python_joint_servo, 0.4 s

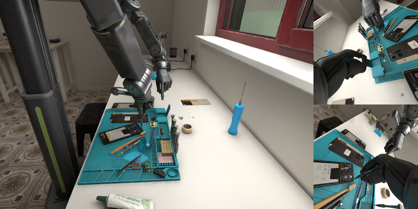R joints 36 67 -101 94 -37 10 74, 295 -285 835, -1 0 -100, 40 92 0, 0, tips 11 33 104, 20 47 106, 5 44 104, -8 34 52, -18 34 47. L joints 59 -2 -120 53 113 -18 -45, 421 -119 842, -6 0 -100, -13 99 1, 0, tips 28 -65 79, 24 -89 104, 5 -33 54, -8 -32 49, -18 -31 46. Torso joints 924. Base. Camera 189 -866 1180, 25 86 -45, 96 -26 2
right.servo_j([0.632, 1.163, -1.759, 1.632, -0.646, 0.169, 1.294])
right.gripper.move(0.000)
right.move_thumb(0.011, 0.033, 0.104)
right.move_index(0.020, 0.047, 0.106)
right.move_middle(0.005, 0.044, 0.104)
right.move_ring(-0.008, 0.034, 0.052)
right.move_little(-0.018, 0.034, 0.047)
left.servo_j([1.021, -0.038, -2.097, 0.929, 1.981, -0.318, -0.778])
left.gripper.move(0.000)
left.move_thumb(0.028, -0.065, 0.079)
left.move_index(0.024, -0.089, 0.104)
left.move_middle(0.005, -0.033, 0.054)
left.move_ring(-0.008, -0.032, 0.049)
left.move_little(-0.018, -0.031, 0.046)
torso.move(0.924)
base.move(0.000, 0.000, 0.000)

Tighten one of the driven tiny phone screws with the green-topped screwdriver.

right.servo_j([0.383, 1.192, -1.531, 1.723, -0.518, -0.091, 1.358])
right.move_thumb(0.012, 0.036, 0.103)
right.move_index(0.020, 0.044, 0.105)
left.move_index(0.024, -0.092, 0.102)
